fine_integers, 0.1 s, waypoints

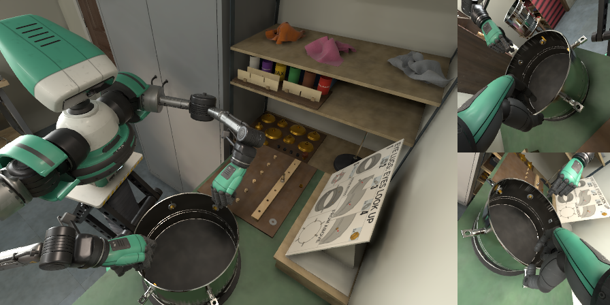R 359 -299 187, 11 -8 -99, 58 81 0, 16, tips 17 25 106, 17 69 108, 7 44 74, -10 40 65, -22 39 59. L 508 -44 192, 14 -9 -99, 55 84 0, 15, tips 15 -26 125, 15 -68 126, 6 -44 74, -10 -40 66, -21 -39 60. Base. Camera 664 -488 833, -23 70 -68, 95 32 0
35937,-29855,18665,9183,28702,-638,1611,1687,2527,10623,1718,6881,10799,667,4397,7373,-977,3974,6544,-2155,3928,5945,50822,-4442,19248,8499,28581,-698,1489,1539,-2575,12490,1521,-6763,12570,590,-4365,7421,-988,-4019,6608,-2116,-3871,5997,0,0,0

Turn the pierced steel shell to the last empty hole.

35820,-30248,17793,8500,28721,-725,1639,1717,2461,10593,1748,6929,10755,668,4405,7306,-979,3978,6558,-2095,3943,5853,50793,-4380,19292,8465,28597,-686,1430,1530,-2586,12490,1567,-6688,12471,577,-4388,7438,-993,-4037,6604,-2171,-3959,5913,-34,-45,-7
